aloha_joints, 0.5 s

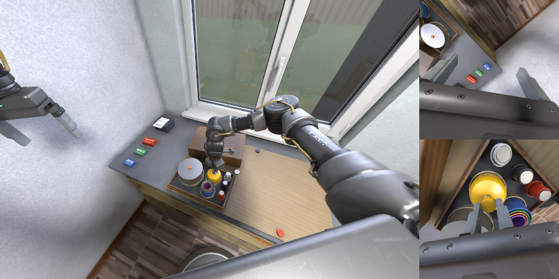R joints 83 14 -112 86 -65 -6 57, 518 -129 122, 0 0 -100, -96 -27 0, 26. L joints 146 37 -130 108 -76 39 150, 470 330 521, 0 0 -100, 0 100 0, 110. Torso joints 841. Base. Camera 129 -17 777, 68 -15 -72, -22 -98 0
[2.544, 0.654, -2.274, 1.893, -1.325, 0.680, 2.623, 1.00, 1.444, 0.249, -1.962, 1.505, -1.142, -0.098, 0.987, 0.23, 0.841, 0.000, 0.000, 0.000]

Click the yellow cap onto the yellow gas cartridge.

[2.543, 0.655, -2.275, 1.894, -1.325, 0.680, 2.622, 1.00, 1.449, 0.238, -1.984, 1.487, -1.122, -0.085, 0.941, 0.00, 0.841, 0.000, 0.000, 0.000]
